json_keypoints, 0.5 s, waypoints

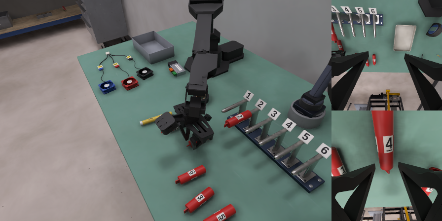R 392 -101 22, 12 0 -99, -1 100 0, 42. L 279 204 302, 1 2 -100, 2 100 2, 66. Camera 620 271 566, -29 -68 -68, -88 47 -9
{"right": {"points": [376.8, -101.1, 140.7, 391.9, -132.7, 21.8, 391.4, -70.3, 21.5]}, "left": {"points": [277.7, 202.0, 421.8, 279.4, 247.3, 302.6, 277.6, 161.3, 301.0]}}

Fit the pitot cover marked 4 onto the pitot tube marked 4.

{"right": {"points": [364.5, -103.5, 135.7, 376.9, -134.6, 16.4, 376.0, -72.6, 16.2]}, "left": {"points": [277.7, 201.9, 421.7, 279.5, 247.2, 302.6, 277.7, 161.3, 300.9]}}
